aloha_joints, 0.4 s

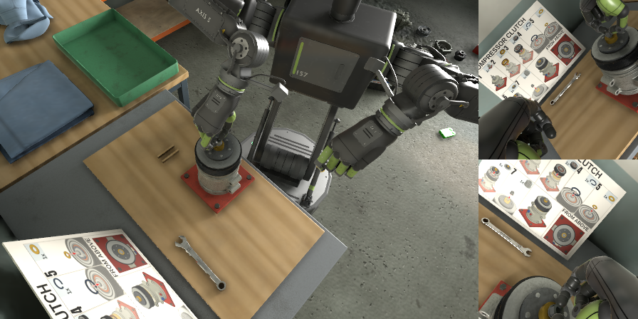R joints 138 40 -115 117 90 -83 94, 448 -167 201, -2 3 -100, 93 -38 -3, 1, tips 16 36 106, 18 59 108, 6 44 65, -9 41 57, -21 40 52. L joints 121 46 -88 112 101 -71 31, 424 93 246, 0 -1 -100, -77 64 -1, 21, tips 16 -22 106, 17 -72 108, 6 -44 74, -10 -40 66, -21 -39 59. Torso joints 282. Camera 811 -13 799, -49 -13 -86, -37 93 7
[2.115, 0.806, -1.538, 1.958, 1.769, -1.238, 0.542, 0.22, 0.016, -0.022, 0.106, 0.017, -0.072, 0.108, 0.006, -0.044, 0.074, -0.010, -0.040, 0.066, -0.021, -0.039, 0.059, 2.404, 0.696, -2.000, 2.040, 1.564, -1.444, 1.642, 0.01, 0.016, 0.036, 0.106, 0.018, 0.059, 0.108, 0.006, 0.044, 0.065, -0.009, 0.041, 0.057, -0.021, 0.040, 0.052, 0.282]

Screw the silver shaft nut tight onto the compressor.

[2.115, 0.807, -1.538, 1.959, 1.769, -1.237, 0.542, 0.22, 0.016, -0.021, 0.106, 0.017, -0.073, 0.108, 0.006, -0.044, 0.073, -0.010, -0.040, 0.066, -0.022, -0.039, 0.059, 2.403, 0.354, -2.121, 1.730, 1.901, -1.783, 2.377, 0.00, 0.020, 0.052, 0.096, 0.022, 0.042, 0.096, 0.006, 0.045, 0.063, -0.010, 0.042, 0.056, -0.021, 0.041, 0.051, 0.281]
